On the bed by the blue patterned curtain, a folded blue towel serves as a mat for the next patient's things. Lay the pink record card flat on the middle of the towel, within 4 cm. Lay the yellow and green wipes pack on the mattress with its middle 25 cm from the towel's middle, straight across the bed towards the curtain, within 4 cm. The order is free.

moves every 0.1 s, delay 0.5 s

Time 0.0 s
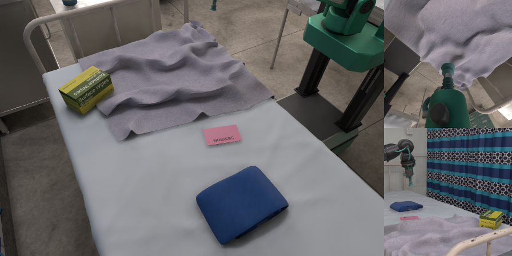C549 R523624497487598487401487499040e552585509

hold
R491502497499500505500
R477506492498501513500
R463510488498501519500
R455512485497501520500
R450513483497500521500
R450513483497501520500
R450513483497501521500
R449513483496501521500
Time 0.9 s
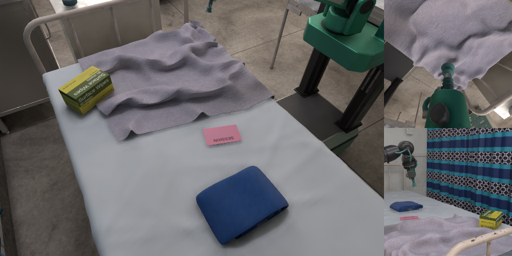C549 R515626494473595485404472500040e551588507

R450513483496500520500
R450512484496501519500
R451513484497501515500
R451513483499500508500
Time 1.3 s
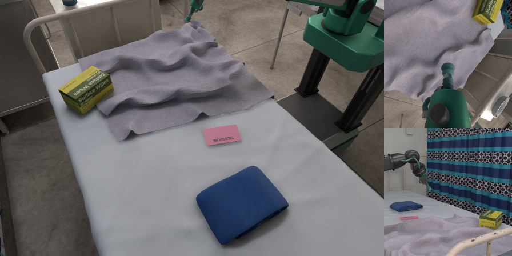C549 R491632486443580481418443503040e543598503

R449513483
R450512483500500501500
R451513484499500501500
R451513483499499502500
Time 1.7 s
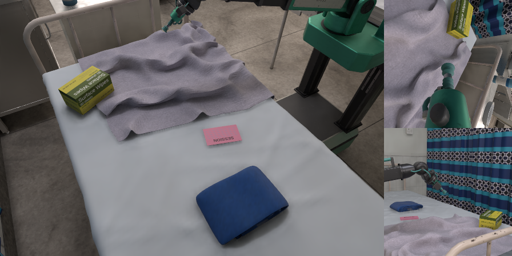C549 R473637481427565479432427507040e532609498

R450513483
R451514483500500501500
R451515484500500499500
R453517484502500495500
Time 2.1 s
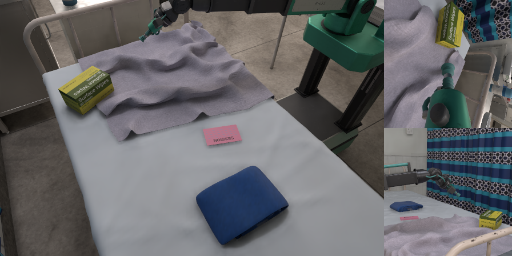C549 R452642474425563478435425507040e512615491

R456520485503500489500
R461522486505500484500
R469522490506500481500
R477522493506500481500
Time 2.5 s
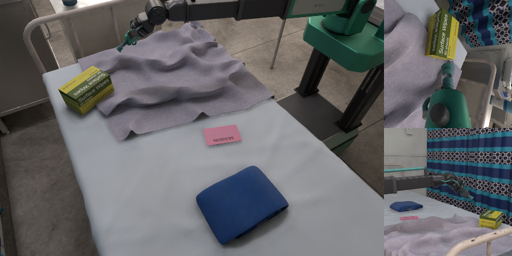C549 R431648467425562477435424507040e492620485

R483521495506500480500
R489518496506500480500
R494510498504500485500
R498504499
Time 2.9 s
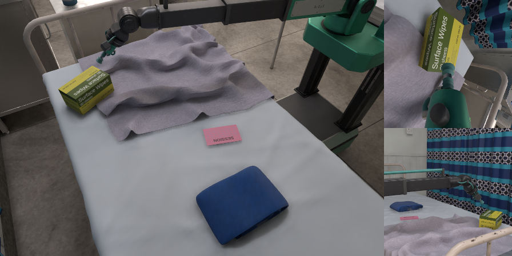C549 R415657461439577482421438502040e469621477

hold
hold
R500501500501500499460
R499507501503500492500
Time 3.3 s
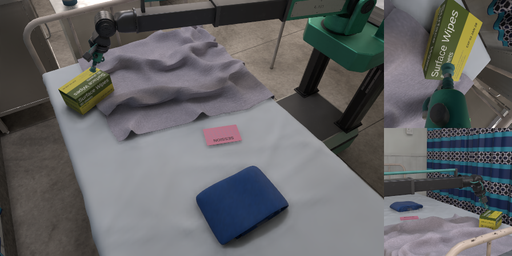C549 R409664459462592489408462498040e452621472

R499514501504500485500
R499518501505500482500
R500518501505500483500
R500515501504500489500
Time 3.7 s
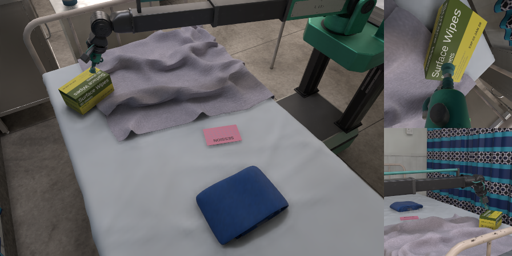C549 R410665459463592489407462498040e452621472

R500513500
R501509500
R500506500
hold
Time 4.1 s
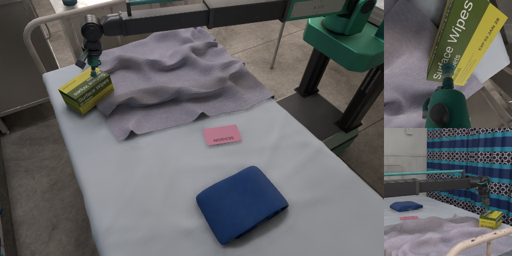C549 R410672460487599496401487496000e441624469

hold
hold
R500503500
R500499500
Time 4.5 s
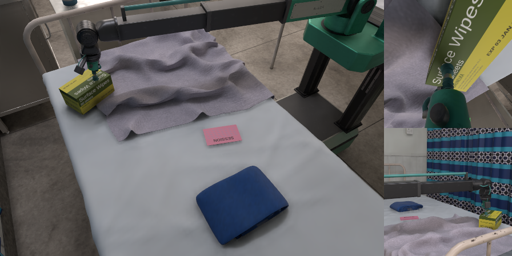C549 R410674460488599497401488496000e439627468

R500493500
R499481500
R500468500
R501459498
R503456494
R507464486
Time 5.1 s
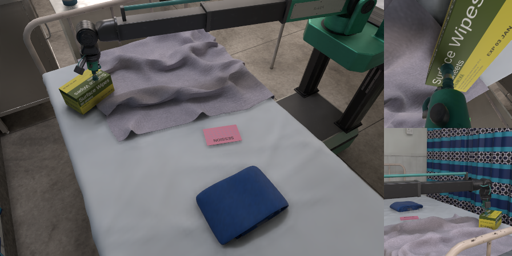C549 R410674460489599497401488496000e439626468

R511478480
R508491485
hold
hold
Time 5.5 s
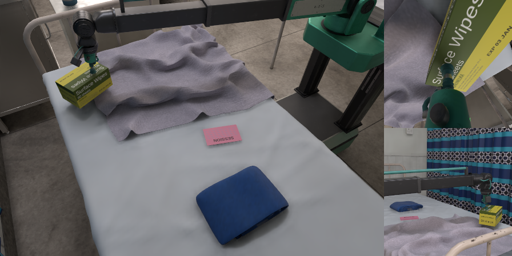C549 R410659459488599497401488496000e440613468

R499500500
hold
hold
R506499491499498500500
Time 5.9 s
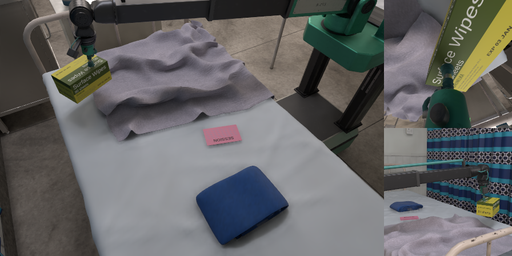C549 R413653453488599497401488496000e442607462

R512498481499497500500
R519497470500496501500
R522496464500495501500
R527496456500494500500
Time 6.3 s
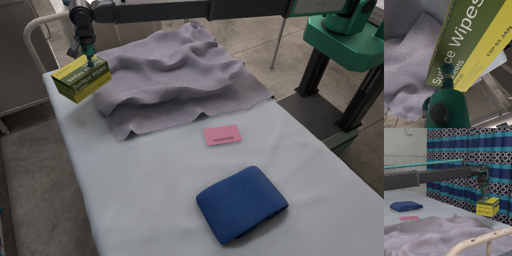C549 R413653453488599497401488496000e442608463

R528495454500494500500
R530495451500494500500
R529495453500495501500
R529496453499495500500
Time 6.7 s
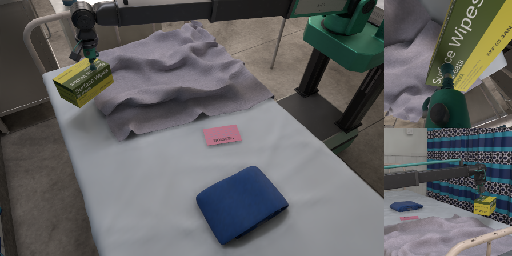C549 R420652442488599496401488491000e449607453

R529496452499494500500
R529496451500494500500
R530496451500494501500
R530497452500495500500
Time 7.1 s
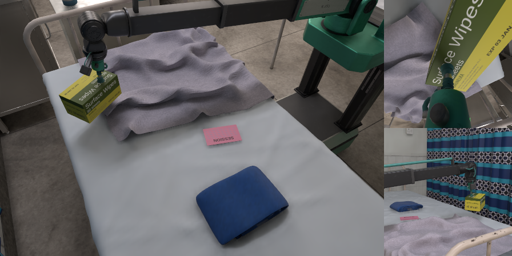C549 R430651425489599495402488483000e459605435

R530498452499495500500
R529499451499494500500
R529500452500494501500
R529501452500494500500
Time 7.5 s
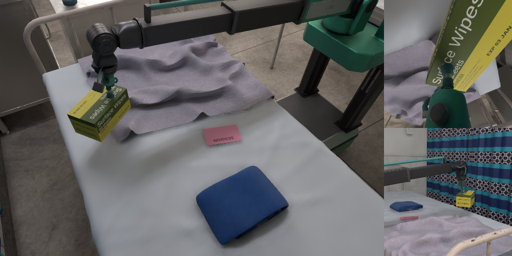C549 R444649402489599494404488474000e470604418

R529502453500495500500
R529503452499495500500
R529502452499494501500
R529502452499494500500
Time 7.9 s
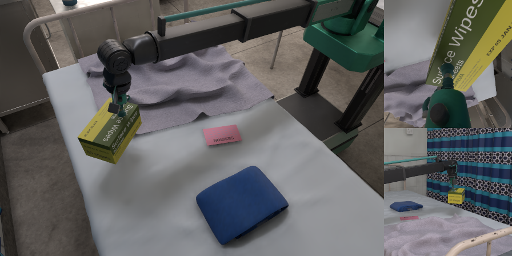C549 R456649382490599493407488467000e481604400

R529502453500495500500
R530502451500495500500
R530502451500494500500
R528503453499494500500
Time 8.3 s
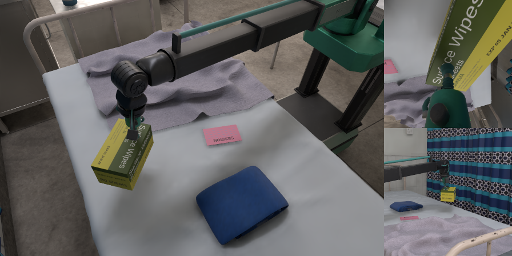C549 R467650364490599492409488460000e492605382

R528506454499494500500
R528514455499494501500
R524524461500495501500
R517534471500496500500
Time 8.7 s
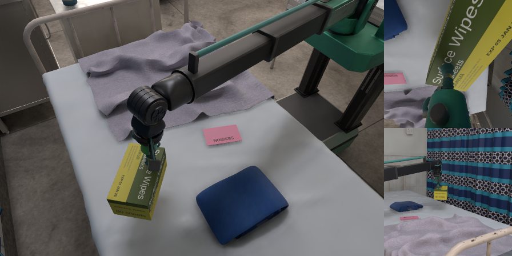C549 R481652341491599492413488452000e502606363

R510538483500497500500
R505534493499498500500
R502526498
R500518501
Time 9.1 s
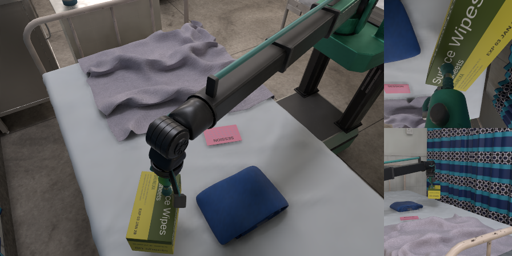C549 R490656325491599491417488446000e512612347

R499512501
hold
R500502500
hold
